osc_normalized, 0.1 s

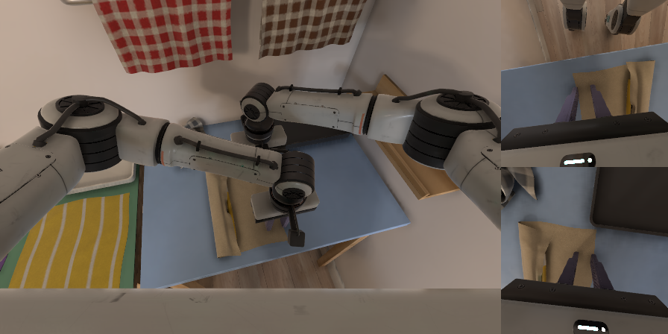R 492 -21 16, -4 -1 -100, 22 -98 0, 30. L 342 -66 17, 5 1 -100, -22 97 0, 30. Base. Head 0 56. Camera 141 0 574, 56 0 -83, 0 -100 0

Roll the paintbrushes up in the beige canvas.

[0.000, 0.000, -0.007, 0.000, 0.000, 0.000, 0.52, 0.000, 0.000, -0.004, 0.000, 0.000, 0.000, 0.53, 0.000, 0.000, 0.000, 0.000, 0.000]
